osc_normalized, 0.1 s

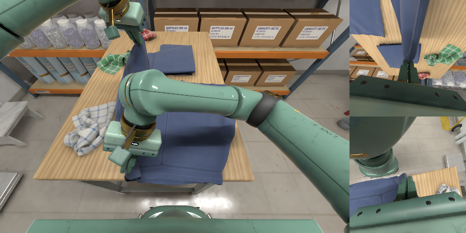R 274 125 899, -41 34 -85, 0 93 38, 3. L 668 131 1022, 44 -15 -89, 30 95 -1, 4. Base. Head 0 55. Camera 190 3 1244, 57 0 -82, 0 -100 0

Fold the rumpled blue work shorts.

[-0.001, -0.002, 0.001, 0.000, 0.000, 0.000, 0.91, 0.000, -0.002, 0.000, 0.000, 0.000, 0.000, 0.91, 0.000, -0.141, -0.003, 0.000, 0.000]
